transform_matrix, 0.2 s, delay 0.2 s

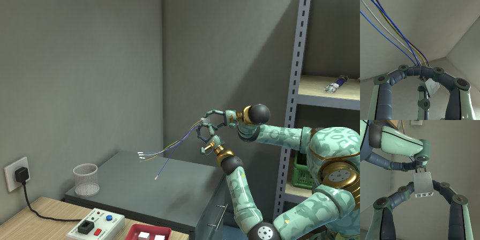R 498 21 310, 98 10 -17, 15 17 97, 14, tips 0 -9 94, 0 16 96. L 522 37 301, 70 -36 62, -49 38 78, 0, tips 0 5 85, 0 -3 85. Camera 379 1049 689, 19 -92 -34, -98 -20 1
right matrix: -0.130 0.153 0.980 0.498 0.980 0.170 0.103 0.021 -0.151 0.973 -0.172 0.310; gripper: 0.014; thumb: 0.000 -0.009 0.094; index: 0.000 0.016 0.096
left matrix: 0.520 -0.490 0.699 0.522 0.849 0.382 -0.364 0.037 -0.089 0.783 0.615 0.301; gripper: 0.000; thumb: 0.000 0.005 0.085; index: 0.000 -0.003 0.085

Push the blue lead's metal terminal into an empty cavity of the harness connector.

right matrix: -0.130 0.153 0.980 0.497 0.980 0.170 0.104 0.021 -0.151 0.973 -0.172 0.310; gripper: 0.000; thumb: 0.000 0.018 0.074; index: 0.000 -0.026 0.053
left matrix: 0.520 -0.490 0.700 0.523 0.850 0.383 -0.363 0.040 -0.090 0.783 0.615 0.300; thumb: 0.000 0.002 0.083; index: 0.000 0.002 0.082
